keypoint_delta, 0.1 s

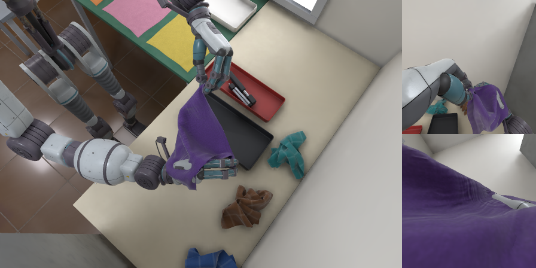R 86 766 187, 98 15 12, 19 -91 -37, 0, tips 21 53 150, 30 70 153, 6 68 152. L 15 653 376, -16 65 -74, -81 34 48, 0, tips 21 -51 152, 30 -67 154, 6 -62 154. Base. Camera 1047, 0 94 34, 100 0 0

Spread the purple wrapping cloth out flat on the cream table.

R495493509500507483500506487t502508497i500492497m500499499 L507507508506502500505501501t502486495i499511496m500504498 B500500500
